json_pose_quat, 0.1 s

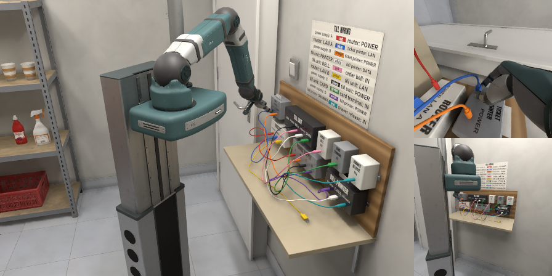R 54 688 1083, 52 57 -63, -74 67 0, 1, tips 17 36 124, 16 60 126, 7 45 63. Base. Camera 759 -769 1664, -55 73 -41, 81 59 -3
{"arm": {"position": [0.054, 0.688, 1.083], "rotation": [0.391, -0.369, 0.826, 0.173], "gripper": 0.001, "thumb": [0.017, 0.036, 0.124], "index": [0.016, 0.060, 0.126], "middle": [0.007, 0.045, 0.063]}, "base": [0.000, 0.000, 0.000]}

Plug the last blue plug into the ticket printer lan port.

{"arm": {"position": [0.059, 0.692, 1.083], "rotation": [0.392, -0.365, 0.827, 0.173], "gripper": 0.000, "thumb": [0.020, 0.072, 0.105], "index": [0.023, 0.023, 0.105]}}
